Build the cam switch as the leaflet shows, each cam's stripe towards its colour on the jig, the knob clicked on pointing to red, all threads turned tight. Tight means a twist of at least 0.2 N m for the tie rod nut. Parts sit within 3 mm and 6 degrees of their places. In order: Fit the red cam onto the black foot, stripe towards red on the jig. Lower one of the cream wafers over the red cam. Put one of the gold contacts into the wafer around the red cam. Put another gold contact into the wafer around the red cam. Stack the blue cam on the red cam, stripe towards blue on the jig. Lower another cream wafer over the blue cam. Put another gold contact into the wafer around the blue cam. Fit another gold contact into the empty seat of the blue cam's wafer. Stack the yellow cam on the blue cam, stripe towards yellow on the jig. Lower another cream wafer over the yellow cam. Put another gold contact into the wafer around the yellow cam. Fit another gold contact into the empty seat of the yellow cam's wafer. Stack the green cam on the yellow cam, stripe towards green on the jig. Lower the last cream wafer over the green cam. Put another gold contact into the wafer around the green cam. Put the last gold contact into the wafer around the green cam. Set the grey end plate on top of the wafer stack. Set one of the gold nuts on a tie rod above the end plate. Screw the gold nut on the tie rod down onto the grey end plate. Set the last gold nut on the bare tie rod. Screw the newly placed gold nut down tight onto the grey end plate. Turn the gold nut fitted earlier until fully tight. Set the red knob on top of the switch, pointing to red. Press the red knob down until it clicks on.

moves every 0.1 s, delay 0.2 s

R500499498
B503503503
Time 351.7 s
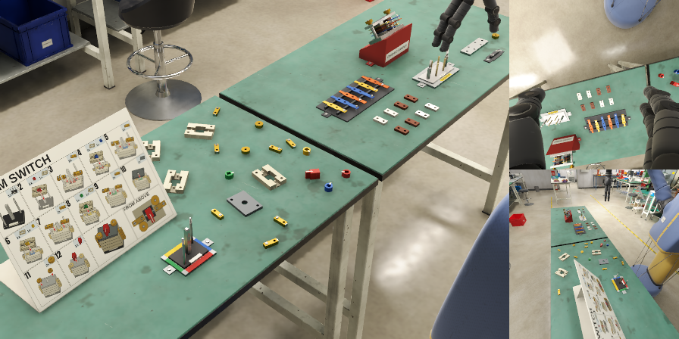C538 R637724675500600500413500451152t500408677i515590678m485590678e731632615

B509512512
B517524522
R493499499 B525535532
B531543539
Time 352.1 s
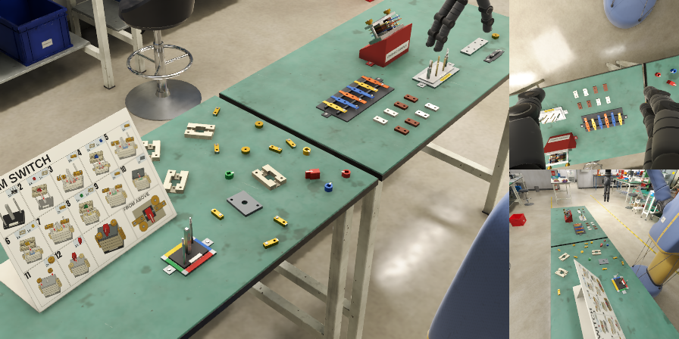C538 R630724675499600500414499449152t500408677i515590678m485590678e726632617

B534548544
B534548545
B532545543
B527539537
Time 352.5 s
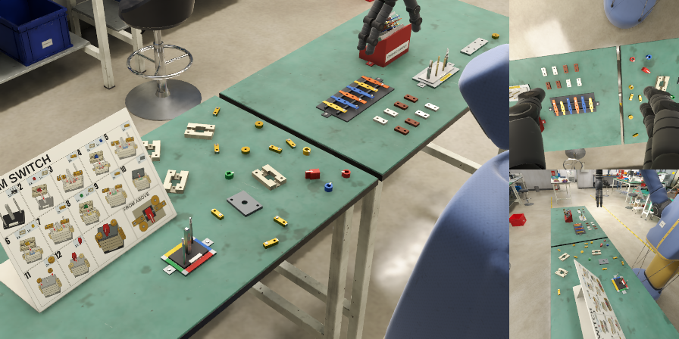C538 R581724674500600500421500439152t500408677i515590678m485590678e688632627

B522531529
B514519518
hold
hold
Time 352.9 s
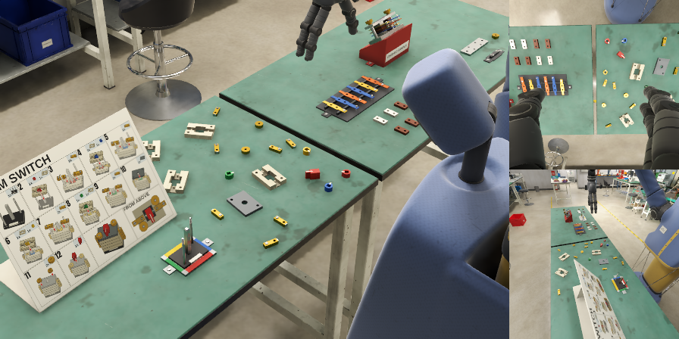C538 R545724668500600500427500432152t500408677i515590678m485590678e653632633

hold
hold
hold
R515491505501504501500e518494490
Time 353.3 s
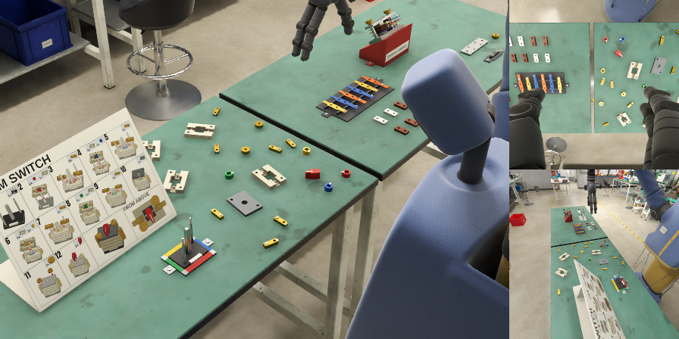C538 R544724668499600500427499431152t500408677i515590678m485590678e649632633

R537483513501509504500e538488478
R550479514501511506500e549493478
R550481513500511505500e549504487
R552484514499513506500
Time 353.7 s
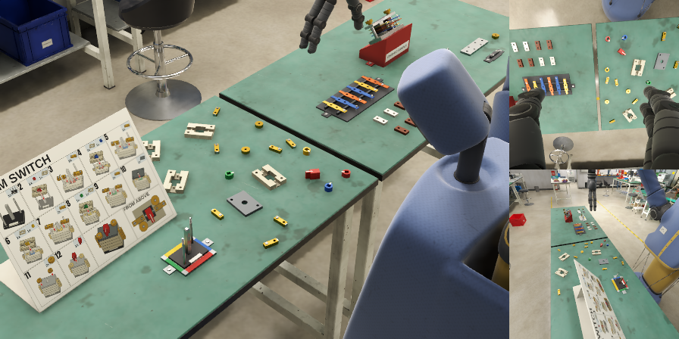C538 R553720672496600501422497438152t500408677i515590678m485590678e656629628

R559486514499515507500
R564490510498515508500
R562495505497514509500
R555500503496513508500
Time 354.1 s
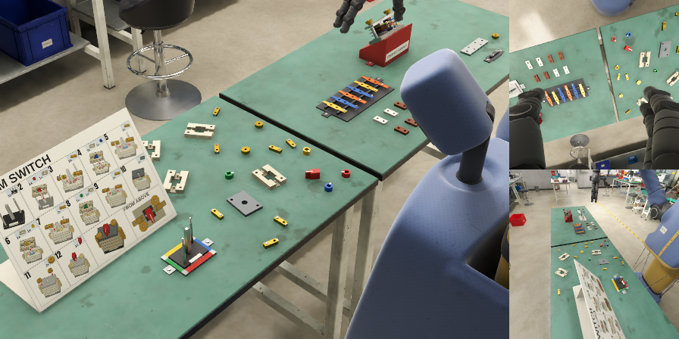C538 R577714678485599501412487455152t500408677i515590678m485590678e683635623

R543504500495510507500
R532507497495508506500e540541499
R529509497495508506500e537538495
R526510496495507506500e533535494
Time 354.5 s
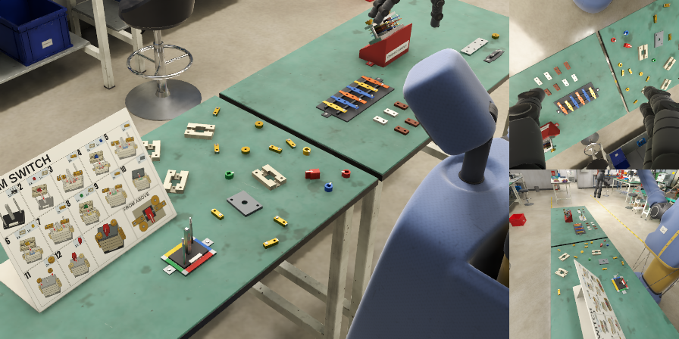C538 R599715679472596498408472471152t500408677i515590678m485590678e710654621

R519511494495505506500e528535497
R513513493495504506500e523536500
R511513494495504506500e521536500
R511513494495503506500e521537499
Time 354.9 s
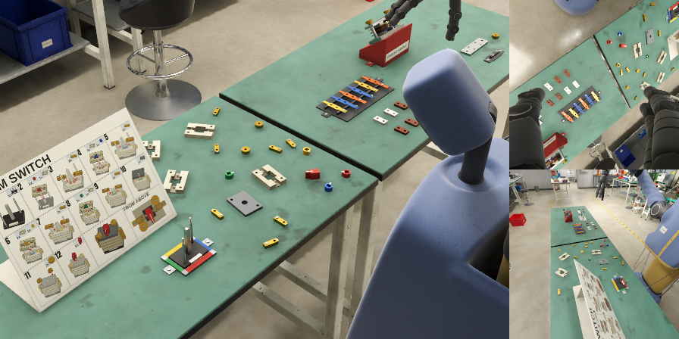C538 R608720678461592494410461482152t500408677i515590678m485590678e724670619

R506513492495502506500e517534500
R500514490494501506500e513531501
R496514490494501506500e511529501
R496514491494501506500e511529500
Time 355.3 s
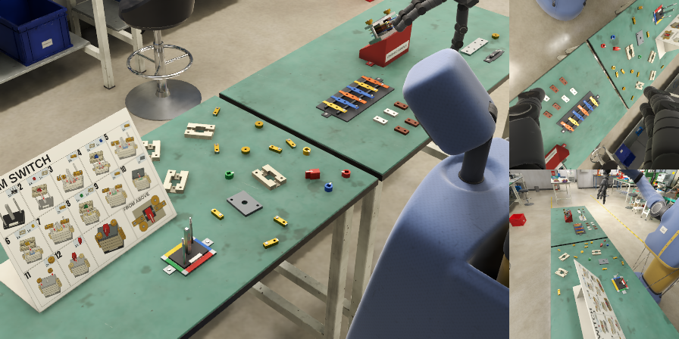C538 R612726675452587489413451490152t500408677i515590678m485590678e733686619

R492515488493500506500e510530501
R480518482492498508500e504536508
R468520477490496509500e502539512
R458516472490494509500
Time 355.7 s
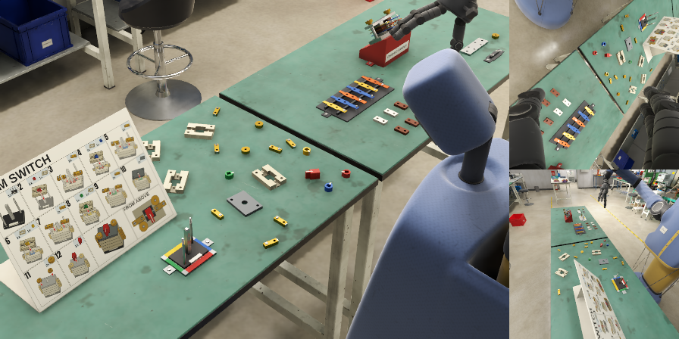C538 R608734670444581481418442496152t500408677i515590678m485590678e737698620

R454509470492492507500
R454505469493491505500
R461501473495493503500
R470497478497494502500e467543532
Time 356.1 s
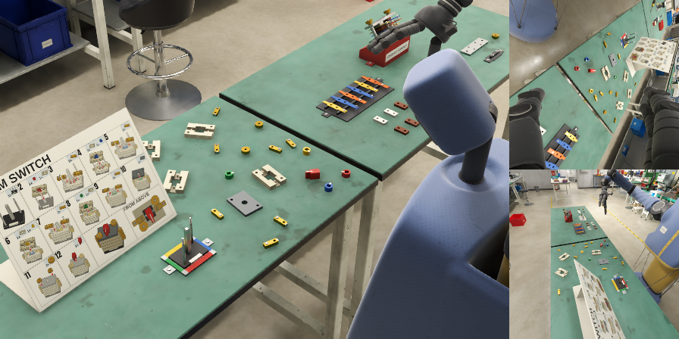C538 R590740658438570466426433496152t500408677i515590678m485590678e733715629

R475494480498494501500e467531528
R476493479498494501500e470521524
R475495479498494500500e472513520
R476496480499494500500e476505517
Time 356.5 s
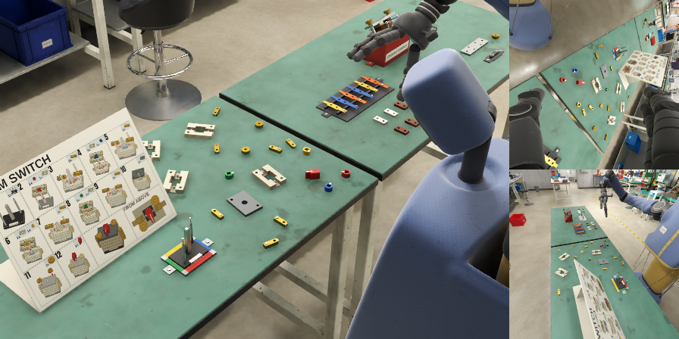C538 R577739649440567457428431493152t500408677i515590678m485590678e717735645

R479494481500495500500e482498513
R482493480500495499500e484494510
R484493480500495499500e486492509
R483494481501496499500e484494510
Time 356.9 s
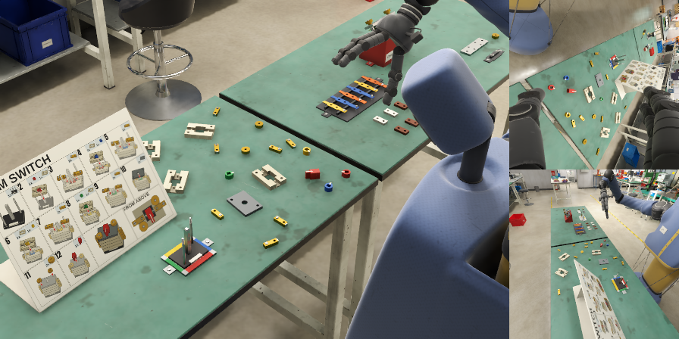C538 R567737641444567451429431487152t500408677i515590678m485590678e705739654

R483494481501496499500e483495510
R483493480500495499500e481495510
R484492479501495498500e479492510
R483492477502495497500e479484510
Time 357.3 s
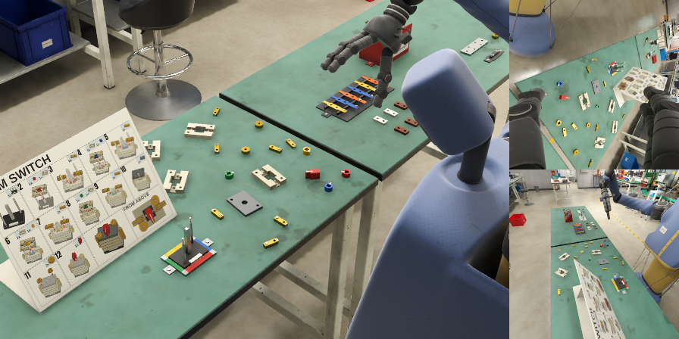C538 R560735633449569448428433482152t500408677i515590678m485590678e696736660

R484492474503495497500e480482509
R484491474503495497500e479481509
R484491474503495497500e477480508
R485491474504495496500e474477508
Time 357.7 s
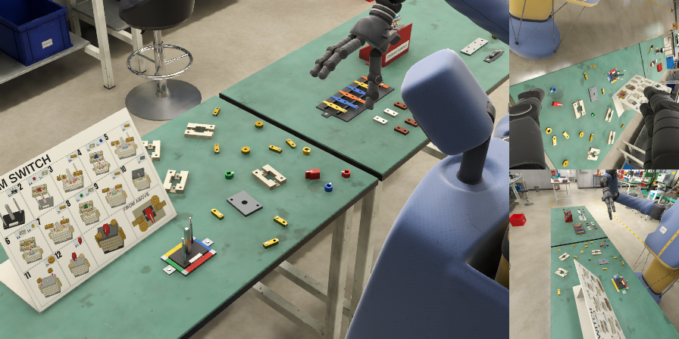C538 R553732624456572447427437474152t500408677i515590678m485590678e685729665

R487492474505495495500e476471506
R489492474506496495500e478467503
R490492474506496495500e478465501
R492492474507496494500e478462500
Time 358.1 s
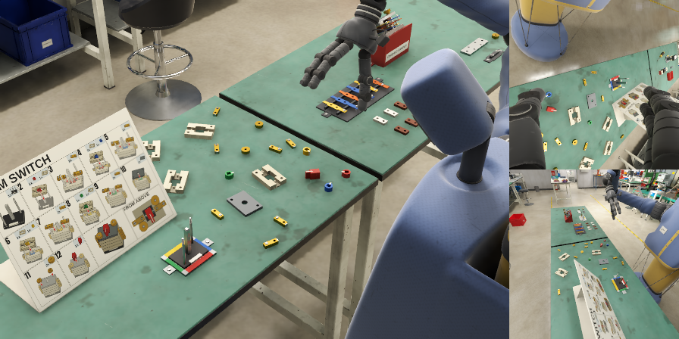C538 R547730613465579449425444465152t500408677i515590678m485590678e673718669

R494493476508497493500e480460498
R496494478508498493500e483457494
R497494479509499493500e484456492
R499495481510500493500e486454489
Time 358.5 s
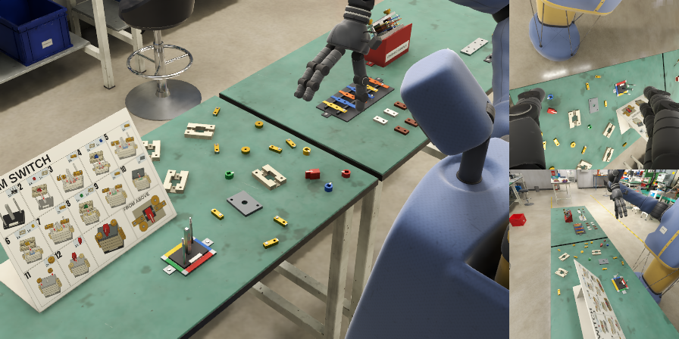C538 R544727603475587457422456456152t500408677i515590678m485590678e662701669

R502495484510500493500e489453485
R503495486510501493500e492452482
R505495488511503493500e494451479
R507494490512503493500e495449475
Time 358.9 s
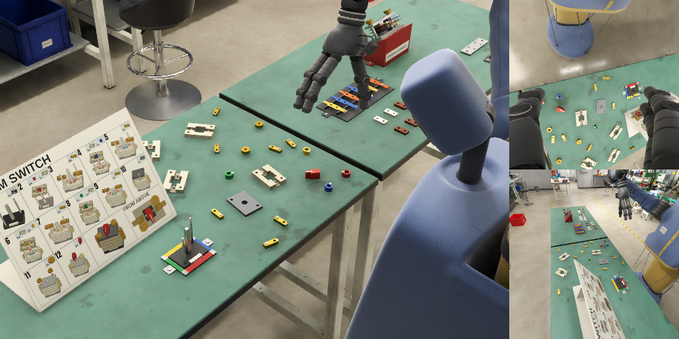C538 R544726597485594469418471450152t500408677i515590678m485590678e654680664

R510493493512504493500e498449471
R511493496512505493500e501451468
R512493498512506494500e504456468
R512493500511506495500e505463470
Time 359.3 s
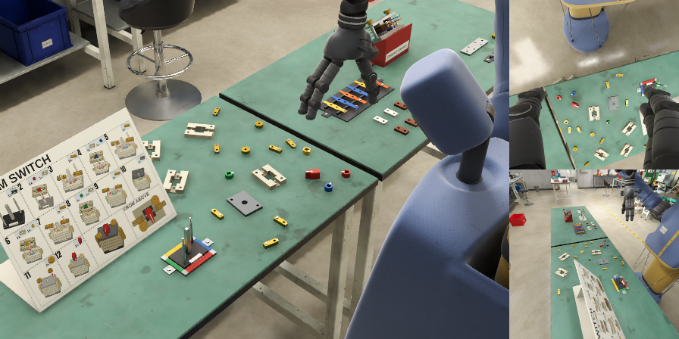C538 R548724594494599487413489452152t500408677i515590678m485590678e651657654

R508494500507504497500e505475479
R503497499503502498500
hold
hold
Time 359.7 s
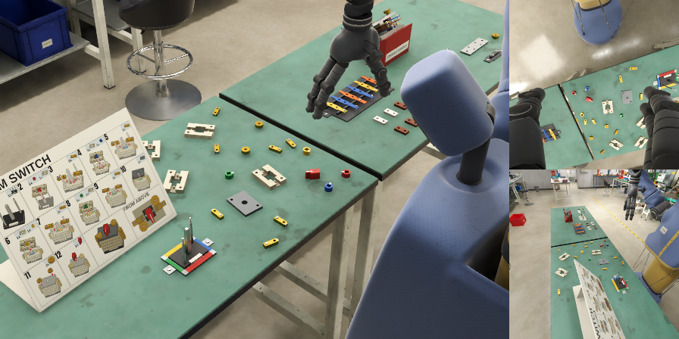C538 R552722595500600499409500458152t500408677i515590678m485590678e652641641

hold
hold
hold
R500498497
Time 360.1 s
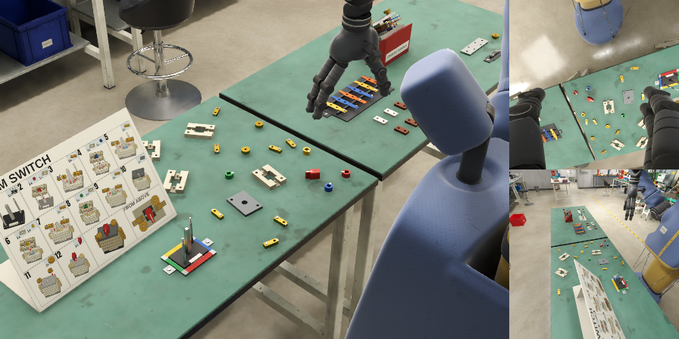C538 R552722595501600500409501458152t500408677i515590678m485590678e652640640

R500498496
hold
hold
hold
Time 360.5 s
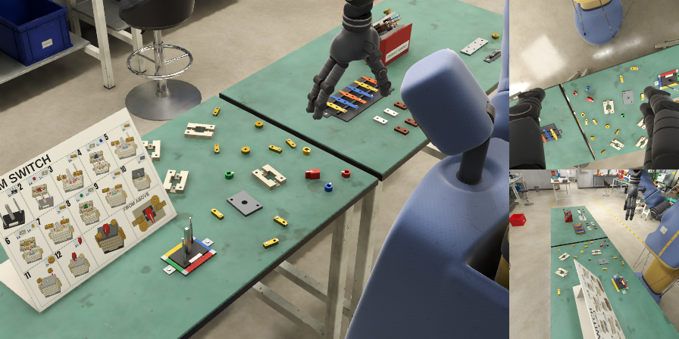C538 R552722594501600500409501458152t500408677i515590678m485590678e651640640

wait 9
R500497500t500507500i500493500m500493500e507499497
R501497503501501500500t500512500i500488500m500488500e511496494
R502504507501502500500t500511500i500489500m500489500e514497495
R503515512500503500500t500509499i500490499m500490499e516499496
R504528517500504500500t500507500i500489500m500489500e520499494
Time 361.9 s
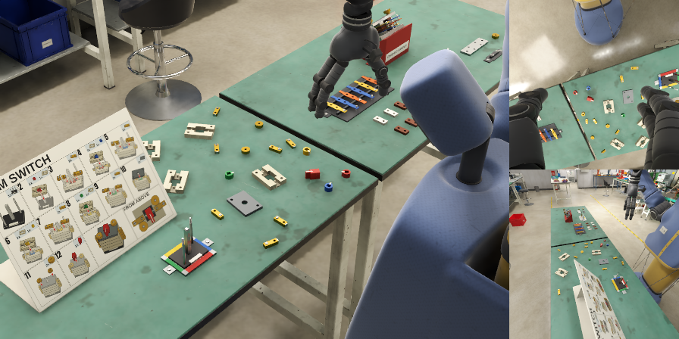C538 R552721595501600500409501458145t500415677i515583679m485583679e653638638

R506536521500505501500t500506500i500489500m500489500e518504498
R507541526501505501500t500506500i500488500m500488500e514516511
R507543530501506501500t500507500i500489500m500489500e510527521
R508545532501506500500t500507500i500489500m500489500e509532524
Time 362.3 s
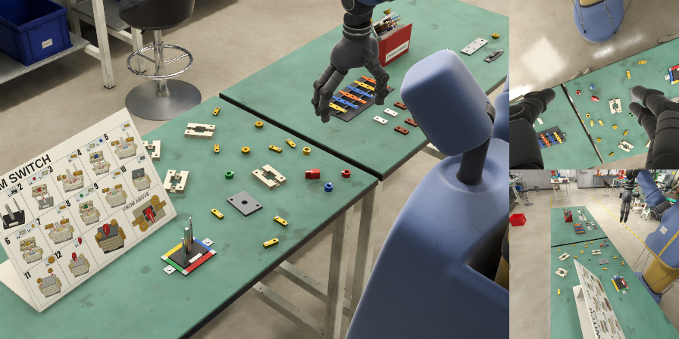C538 R554732603501600499407501463121t500426677i515569678m485569678e659638636

R508545532501506500500t500508500i500488500m500488500e509533524
R508544531501506501500t500509500i500488500m500488500e509532521
R508544530501506501500t500509500i500488496m500488496e510533520
R507544528502505501500t500509500i500488490m500488490e506532518
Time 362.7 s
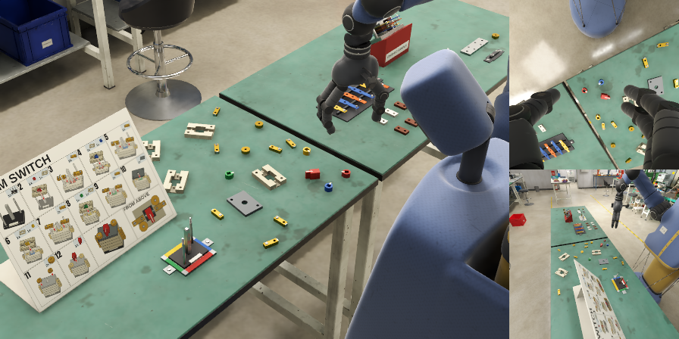C538 R558752617501600499404500472099t500434677i515556678m485556678e662649645

R506544525502505500500t500509499i500487483m500487483e504530517
R505543519501504500500t500509499i500489486m500489486e502529516
R504544514501503500500t500511493i500490492m500490492e501528516
R502544509t500512488i500497498m500497498e497525515
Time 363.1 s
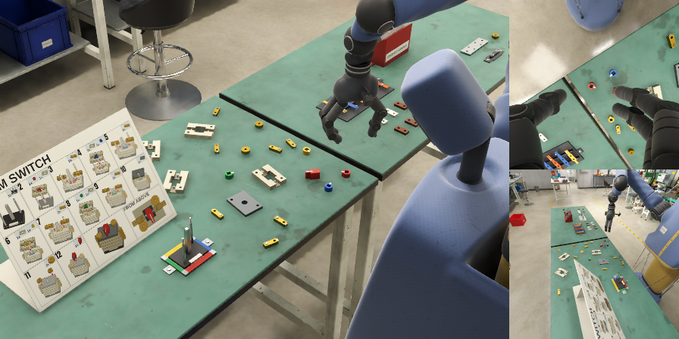C538 R561772630500600500402500480070t500445677i515538668m485538668e664662653

R502544505501501501500t500513484i500495499m500495499
R501539502t500512488e497531515
R501532500t500509494
R500522498t500507498i500498500m500498500
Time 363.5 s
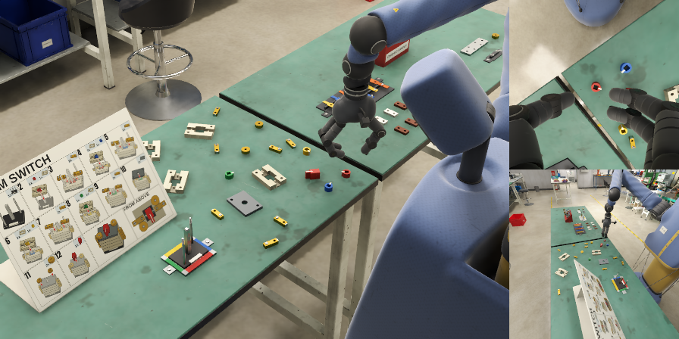C538 R562791635500600500402500483046t500461665i515530660m485530660e662672659

R500513498t500499503i500496499m500496499
R500505498t500494502i500499500m500499500
Rt500502499
hold
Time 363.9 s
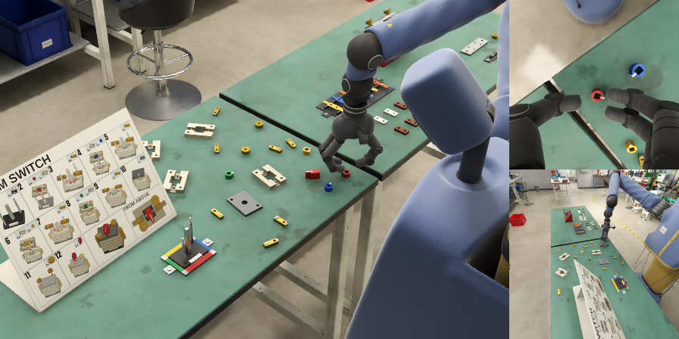C538 R562802635500600500401500483034t500470659i515526660m485526660e659679663

hold
Rt500502500
hold
hold
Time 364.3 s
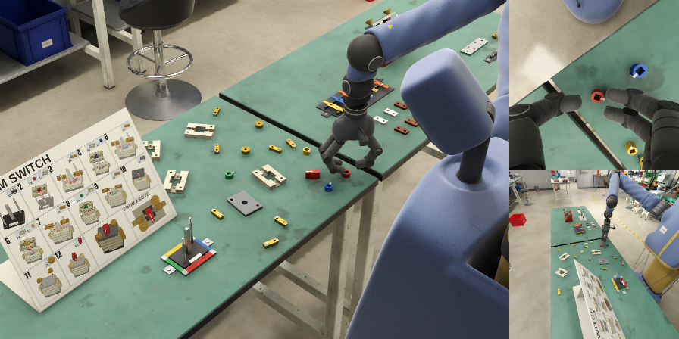C538 R562803635500600500402500483032t500472658i515526660m485526660e660680663

R499499500
hold
hold
hold
R500499498
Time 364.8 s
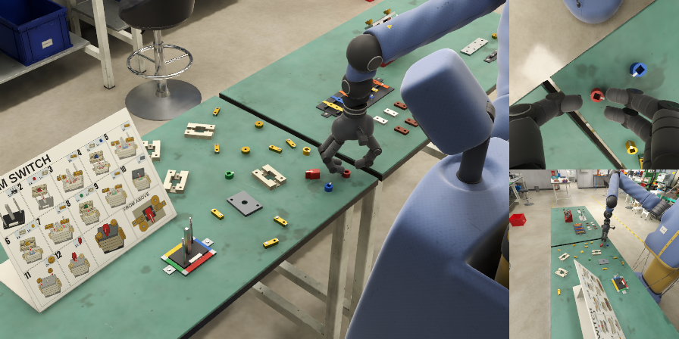C538 R562803636500600500402500483031t500472659i515526660m485526660e659680663

R499502498500501500500
R499504498500502500500
R499504498500502499500
R499504498500502499500
R499504498
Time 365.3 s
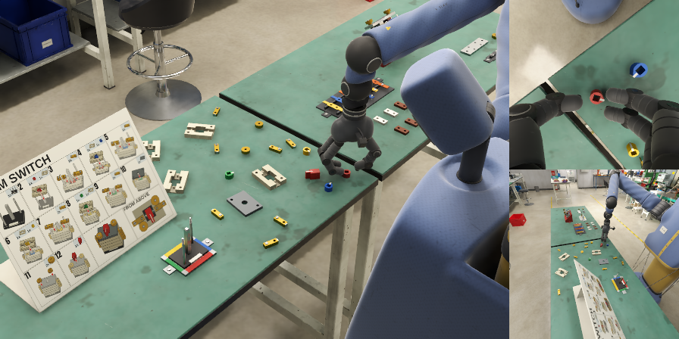C538 R562805635500600500401500485031t500472659i515526660m485526660e659681664

R500504498
R500504498
R500504499
R500503499
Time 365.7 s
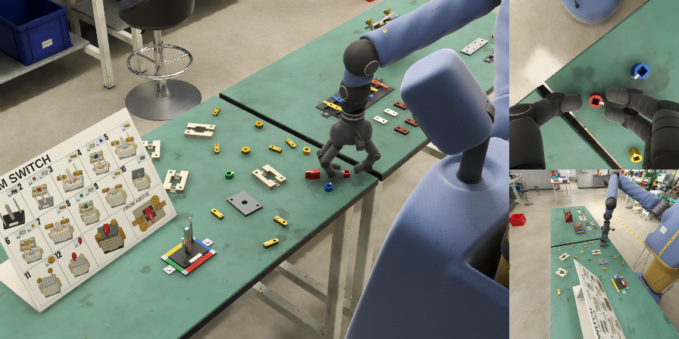C538 R561807635501600500401501486031t500472659i515526660m485526660e657681664

R500503499
R500503498
R500503498
R500499499
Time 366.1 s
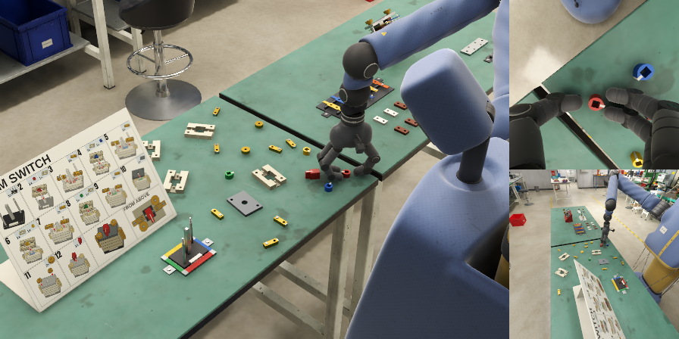C538 R561809635501600500401501486031t500472659i515526660m485526660e656683665

R500498499i500501501m500501501
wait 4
R499499498t500504500i500497500m500497500
Rt500505500i500495500m500495500
Rt500505500i500495500
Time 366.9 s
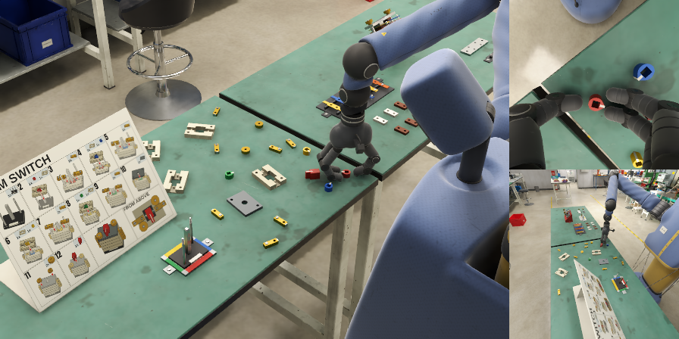C538 R561809635500600500401500486032t500472659i515526660m485526660e656683665

Rt500503500i500495500m500495500
Rt500503500i500495500m500495500
Ri500495500m500495500
Rt500503500i500495500m500495500
